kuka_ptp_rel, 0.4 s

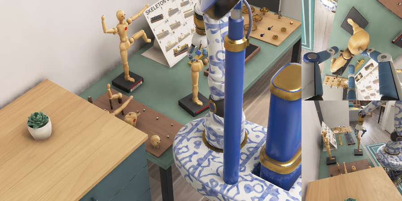R joints 23 8 -23 122 5 41 -42, 357 -272 969, 10 -11 -99, 99 -11 11, 59, tips 0 -45 146, 28 17 146, -29 16 146. Torso joints 511. Base. Camera -543 1024 2121, 52 -55 -65, -77 -63 -8

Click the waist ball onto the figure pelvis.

PTP_REL {A1 -2.48, A2 -5.25, A3 0.51, A4 -5.03, A5 -3.60, A6 9.78, A7 3.32}
GRIP(56.7)
SET_thumb({thumb_x 0.0, thumb_y 5.0, thumb_z 0.0})
